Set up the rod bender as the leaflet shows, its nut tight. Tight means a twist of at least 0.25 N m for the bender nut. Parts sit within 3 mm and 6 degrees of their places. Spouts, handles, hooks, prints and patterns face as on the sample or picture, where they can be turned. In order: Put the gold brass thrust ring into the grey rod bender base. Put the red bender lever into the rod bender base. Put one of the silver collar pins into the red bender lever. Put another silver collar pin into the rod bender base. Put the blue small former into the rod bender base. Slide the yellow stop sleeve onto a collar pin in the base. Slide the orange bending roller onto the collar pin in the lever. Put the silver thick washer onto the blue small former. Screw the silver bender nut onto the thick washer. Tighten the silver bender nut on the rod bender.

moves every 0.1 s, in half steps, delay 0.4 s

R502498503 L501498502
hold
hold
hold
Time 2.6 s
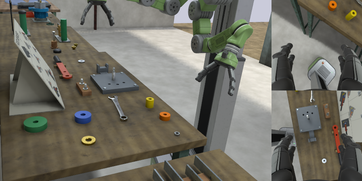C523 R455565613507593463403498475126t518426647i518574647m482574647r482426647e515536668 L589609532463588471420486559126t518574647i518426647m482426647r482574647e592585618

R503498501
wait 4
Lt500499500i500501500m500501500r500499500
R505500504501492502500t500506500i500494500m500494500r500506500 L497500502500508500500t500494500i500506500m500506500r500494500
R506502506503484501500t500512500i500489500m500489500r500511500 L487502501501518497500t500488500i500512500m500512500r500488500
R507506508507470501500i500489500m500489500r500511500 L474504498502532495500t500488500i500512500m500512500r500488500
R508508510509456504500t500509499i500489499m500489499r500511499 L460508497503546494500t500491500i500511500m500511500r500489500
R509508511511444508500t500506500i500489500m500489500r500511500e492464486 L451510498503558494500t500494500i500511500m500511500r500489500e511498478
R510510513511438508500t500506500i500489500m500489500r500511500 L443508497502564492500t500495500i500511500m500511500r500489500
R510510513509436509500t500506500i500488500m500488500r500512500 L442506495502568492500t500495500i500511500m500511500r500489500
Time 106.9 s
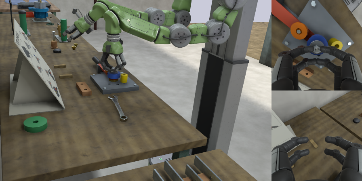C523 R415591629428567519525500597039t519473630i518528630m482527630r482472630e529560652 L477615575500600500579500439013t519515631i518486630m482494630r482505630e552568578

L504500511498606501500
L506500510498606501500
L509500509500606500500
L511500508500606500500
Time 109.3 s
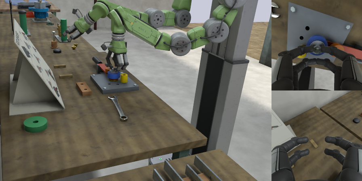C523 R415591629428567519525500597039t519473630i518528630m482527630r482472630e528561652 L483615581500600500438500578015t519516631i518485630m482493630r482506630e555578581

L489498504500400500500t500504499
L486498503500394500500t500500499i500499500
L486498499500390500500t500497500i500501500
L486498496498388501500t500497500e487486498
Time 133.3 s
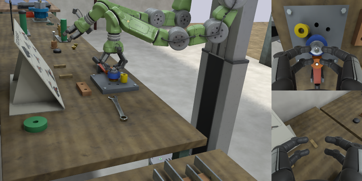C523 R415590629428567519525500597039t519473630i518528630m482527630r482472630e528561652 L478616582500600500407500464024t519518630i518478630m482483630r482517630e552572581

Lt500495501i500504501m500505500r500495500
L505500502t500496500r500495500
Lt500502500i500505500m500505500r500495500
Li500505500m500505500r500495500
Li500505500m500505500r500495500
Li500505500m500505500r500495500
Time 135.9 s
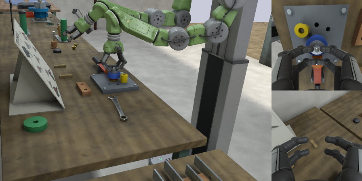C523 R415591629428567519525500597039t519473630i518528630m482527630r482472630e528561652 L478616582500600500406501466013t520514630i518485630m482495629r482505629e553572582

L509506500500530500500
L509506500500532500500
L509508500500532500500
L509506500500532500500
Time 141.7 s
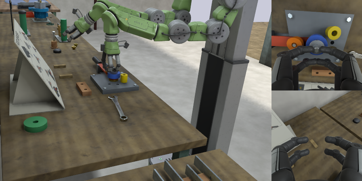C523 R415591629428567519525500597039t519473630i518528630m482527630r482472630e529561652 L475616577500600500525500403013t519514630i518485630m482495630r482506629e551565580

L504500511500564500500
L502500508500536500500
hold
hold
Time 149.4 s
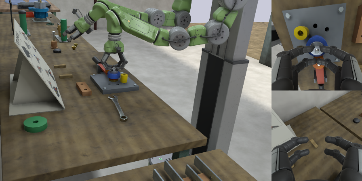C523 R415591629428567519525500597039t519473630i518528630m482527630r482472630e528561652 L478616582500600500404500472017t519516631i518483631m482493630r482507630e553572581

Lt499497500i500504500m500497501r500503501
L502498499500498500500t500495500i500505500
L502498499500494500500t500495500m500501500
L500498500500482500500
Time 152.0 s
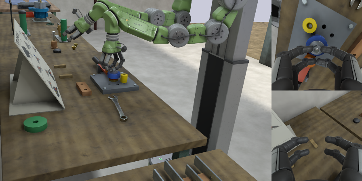C523 R415591629428567519525500597039t519473630i518528630m482527630r482472630e528561652 L476616581501600500430500428016t518516630i518484630m482493631r482507631e552568581

Lt500480487i500529479m500525479r500475479
Lm500525480
L503500501
hold
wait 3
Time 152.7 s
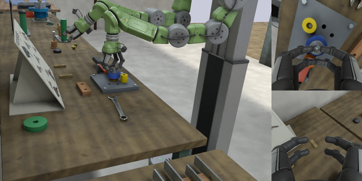C523 R415591629428567519525500597039t519473630i518528630m482527630r482472630e528561652 L476616581501600500430500429012t519513630i518485630m482495629r482505629e552568581

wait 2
L503502501501504502500
L504502503501508502500
L504504503500514500500
L505506504500520500500
L506506503500524500500
L506508503500528500500
L506508503500528500500
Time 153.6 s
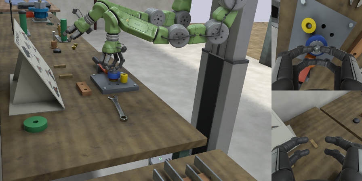C523 R415590629428567519525500597039t519473630i518528630m482527630r482472630e528561652 L476616581500600500427500432012t519513630i518485630m482495629r482505629e552569581

L506508503500528500500
L506508503502528499500
L506508503502528499500
L505508504502524499500
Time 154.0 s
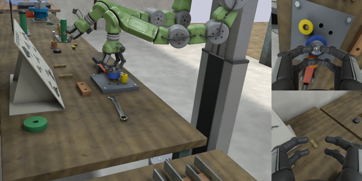C523 R415590629428567519525500597039t519473630i518528630m482527630r482472630e528561652 L477616582500600500417500445013t519513630i518484630m482495629r482505629e552570581

L505508504502520499500
hold
L503508505500506500500
hold
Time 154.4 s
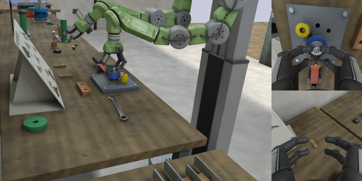C523 R415590629428567519525500597039t519473630i518528630m482527630r482472630e528561652 L478616582500600500408500461014t519514631i518484631m482495629r482505629e553571581

hold
L503506505t499489494i500518491m500514491r500485491
L503502505t500500499i500501500m500501500r500499500
L501500506t500501500i500499500m500499500r500501500
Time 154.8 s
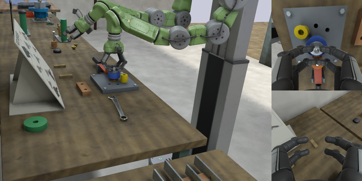C523 R415590629428567519525500597039t519473630i518528630m482527630r482472630e528561652 L478616581500600499406499467013t519514631i518484631m482495629r482505629e553571581

L501498506t500502500i500498500m500499500
Lt500503500i500497500m500499499r500501499
Li500497500m500498499r500502499
Lt500507500i500492500m500489500r500511500
Lt500507500i500493500m500488501r500511501
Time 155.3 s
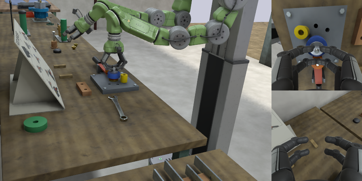C523 R415591629428567519525500597039t519473630i518528630m482527630r482472630e528561652 L478616582500600500406500467016t519515631i518483631m482493630r482507630e553571582

Lt500504500i500496500
Lt499499500m500495501r500505501
Lt499495500i500503500m500500501r500500501
L502498499500498500500i500506500
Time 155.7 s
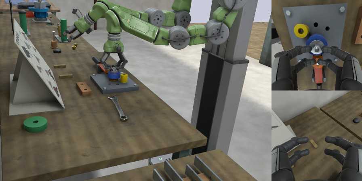C523 R415591629428567519525500597039t519473630i518528630m482527630r482472630e528561652 L478616582500600500405500468028t519521631i518477631m482486629r482514630e553571582

L502498499500494500500i500502499r500499500
L499498498500480500500t500498499i500504498m500502499r500497499
L496500497500464500500t500496498i500506497m500505497r500494497e494498497
L496500497500454500500t500496498m500506497r500494497
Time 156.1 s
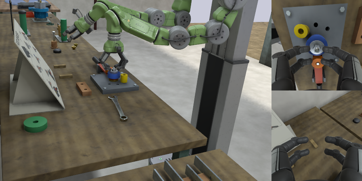C523 R415591629428567519525500597039t519473630i518528630m482527630r482472630e528561652 L478616582500600500406500467026t518519631i518477631m482482631r482518631e553571582

L497500495500450500500t500501501i500502501m500499501r500502501
L498500497500460500500
L501500497501474502500
L502500499501488502500
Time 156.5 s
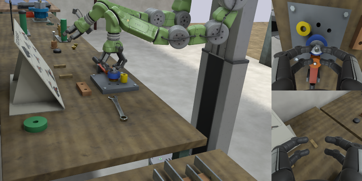C523 R415591629428567519525500597039t519473630i518528630m482527630r482472630e528561652 L477616582500600500416500446017t518516629i518482629m482486629r482513629e552570581

L502500499500496500500m500499500
Lt501501501
hold
Lt500499500i500502500m500502500r500498500
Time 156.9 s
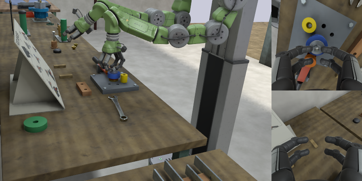C523 R415590629428567519525500597039t519473630i518528630m482527630r482472630e528561652 L476616581500600500430500429019t518517630i518482630m482483631r482517631e552569581

Lt500495500i500505500m500505500r500495500
hold
L502500499t500499500i500500501m500505500r500495500
Lt500502500i500499500m500505500r500495500
Lm500505500r500495500
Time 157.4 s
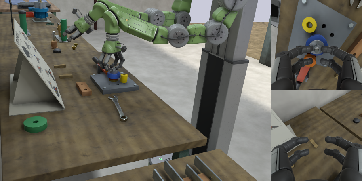C523 R415591629428567519525500597039t519473630i518528630m482527630r482472630e528561652 L476616581500600500430500429017t519516630i518484630m482484631r482516631e552569581

Lm500505500r500495500
Lm500505500r500495500
Lt500497499i500504499m500504498r500496498
Lt500489495i500516492m500514490r500486490
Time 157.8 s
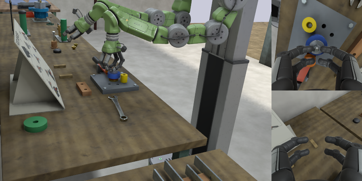C523 R415591629428567519525500597039t519473630i518528630m482527630r482472630e528561652 L476616581500600500430500429017t519516630i518484630m482490631r482510631e552569581

Lt500482489i500525483m500522481r500477480
Lt500481487i500528479m500525478r500475477
Lt500480487i500529479m500525479r500474479
hold
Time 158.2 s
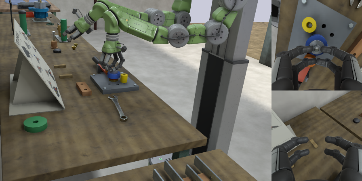C523 R415591629428567519525500597039t519473630i518528630m482527630r482472630e528561652 L476616581500600500430500429014t519514630i518485630m482494630r482506630e552569581

hold
hold
hold
hold
hold
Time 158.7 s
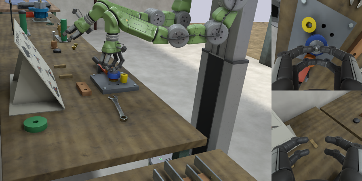C523 R415591629428567519525500597039t519473630i518528630m482527630r482472630e528561652 L476616581500600500430500429012t519513630i518485630m482495629r482505629e552569581

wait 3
L504502500500504500500
L504502500500510500500
L505504502500514500500
L505506502500518500500
L507506501500518500500
L507508501500516500500
L506508499500512500500
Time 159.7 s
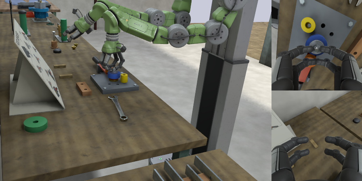C523 R415591629428567519525500597039t519473630i518528630m482527630r482472630e528561652 L476616581500600500425500433012t519513630i518484630m482495629r482505629e552569581

hold
hold
L506508499502510499500
L506508499502516499500
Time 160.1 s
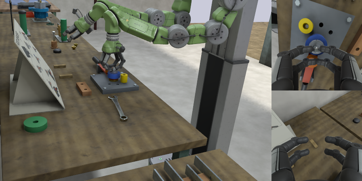C523 R415591629428567519525500597039t519473630i518528630m482527630r482472630e528561652 L476616582500600500419500441013t520513630i518484630m482495629r482505629e552569581

L506508499500518500500
L506508499500516500500
hold
hold
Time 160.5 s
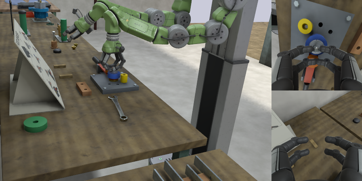C523 R415591629428567519525500597039t519473630i518528630m482527630r482472630e528561652 L476616582500600500417500445013t520513630i518484630m482495629r482505629e552570581

L508508498500510500500
L508508498500516500500
L509508495502516499500
L509508495502514499500
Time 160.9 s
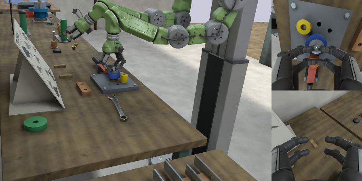C523 R415591629428567519525500597039t519473630i518528630m482527630r482472630e528561652 L476616582500600500414500449013t520513630i518484631m482495629r482505629e552570581

Li501530477
Li501530477
Li501530477
Li501530477
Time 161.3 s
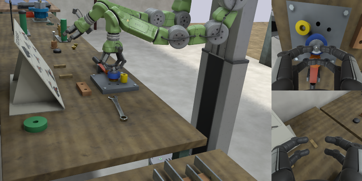C523 R415591629428567519525500597039t519473630i518528630m482527630r482472630e528561652 L477616583500600500410500456013t520513631i518484631m482495629r482505629e552570581

L507508496500506500500i501530477
L509508495500512500500i502530477
L509508495500516500500i502530477
L510508492499516498500t498480485i502530477
L510508492499514498500i502530477
Lt499480485i502530477
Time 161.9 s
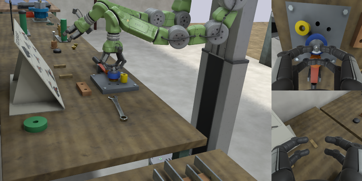C523 R415591629428567519525500597039t519473630i518528630m482527630r482472630e528561652 L477616583500600500409500458014t520513631i518484631m482495629r482505629e553571582

L505508497t501480486i502530478
Li502530478
Li501530478
Lt501483490i501524485m500520486r500480485
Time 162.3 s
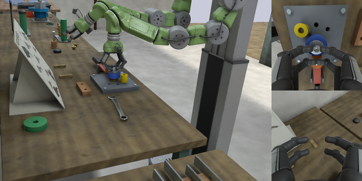C523 R415591629428567519525500597039t519473630i518528630m482527630r482472630e528561652 L477616582500600499406500465015t517514630i518484631m482495629r482505629e553571582

L505504497t501495497i500510496m500508496r500492496
L505502497t500501500i500501500m500501500r500499500
L505500497t500502500i500499500m500499500r500501500
L505498497t499503500i500498500m500498499r500502499
Lt500503501i500497500m500498499r500502499
L503498498t500506500i500495500m500494500r500506500
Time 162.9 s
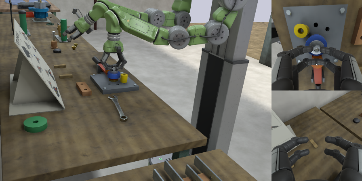C523 R415591629428567519525500597039t519473630i518528630m482527630r482472630e528561652 L478616582500600499406500466014t517514630i518484631m482494629r482505630e553571582

Lt501507501i500495500m500489501r500511501
Lt501508501i500498500r500511501
Lt501503500i500501500
Lt501502500m500496501
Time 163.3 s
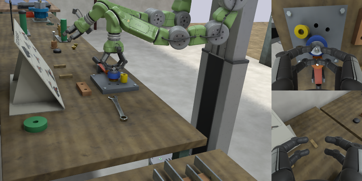C523 R415591629428567519525500597039t519473630i518528630m482527630r482472630e528561652 L478616582500600500406500466021t517518631i518481631m482491629r482508629e553571581

Lt501502500i500498500m500495501r500505501
L502496499501496502500t501500499r500504500
Lt500498500
L503494501500496500500m500498500
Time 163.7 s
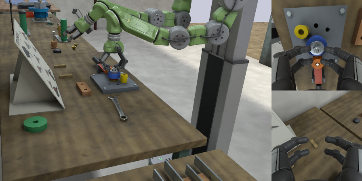C523 R415591629428567519525500597039t519473630i518528630m482527630r482472630e528561652 L478616582500600500406500467029t518525631i518479631m482482630r482519630e553571581

L503486501t500498500r500501500
L502476499
L503456494
L509440483
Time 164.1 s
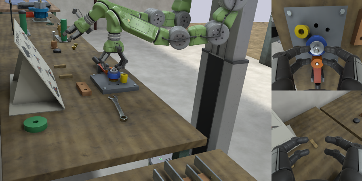C523 R415591629428567519525500597039t519473630i518528630m482527630r482472630e528561652 L478615582500600500407500464031t518524631i518477631m482478631r482522631e553571581

L521438461500502500500
L530446440
L532456434502504499500
L528464439
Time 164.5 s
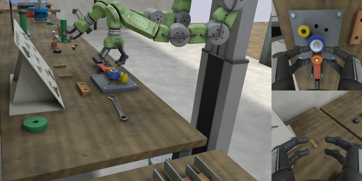C523 R415591629428567519525500597039t519473630i518528630m482527630r482472630e528561652 L478606580500600500407500464030t519523631i518477631m482477631r482523631e553566581

L521474456499502498500
L515484473
L508492489
hold
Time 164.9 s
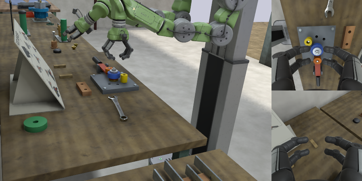C523 R415590629428567519525500597039t519473630i518528630m482527630r482472630e528561652 L484596567500600501406500466030t519523631i518477631m482477631r482523631e557560575

hold
hold
hold
hold
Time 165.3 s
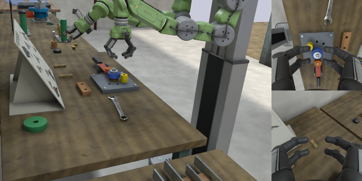C523 R415591629428567519525500597039t519473630i518528630m482527630r482472630e528561652 L486594563500600500406500466030t519523631i518477631m482477631r482523631e558558574

L503498501
hold
hold
hold
